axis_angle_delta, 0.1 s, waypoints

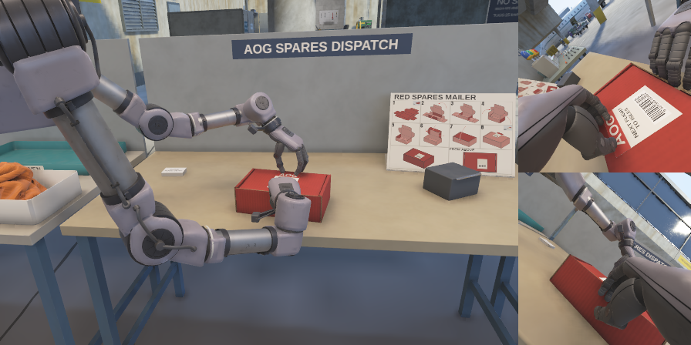R 527 -31 63, 30 58 -76, 34 68 65, 17, tips 15 30 124, 22 63 125, 5 61 125, -12 57 119, -31 61 109. L 654 77 98, 2 3 -100, -62 78 1, 31, tips 15 -24 124, 22 -69 125, 5 -69 126, -13 -70 122, -33 -71 109. Base. Camera 25 -810 520, 47 80 -37, 86 -52 -4

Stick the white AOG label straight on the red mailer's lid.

right position: 0.2 0.3 -0.5; rotation: -0.48 0.85 0.23 1.0; gripper: 1.9; thumb: 0.1 -0.1 0.0; index: 0.0 0.0 0.0; middle: 0.0 0.3 0.1; ring: -0.1 1.1 0.4; little: -0.1 0.5 0.1
left position: -3.9 -3.0 -1.0; rotation: -0.24 0.73 -0.64 2.4; gripper: 3.1; thumb: 0.0 0.0 0.0; index: 0.0 0.0 0.0; middle: 0.0 -0.1 0.0; ring: 0.0 -0.1 0.0; little: 0.0 0.0 0.0
base: 0.0 0.0 0.0
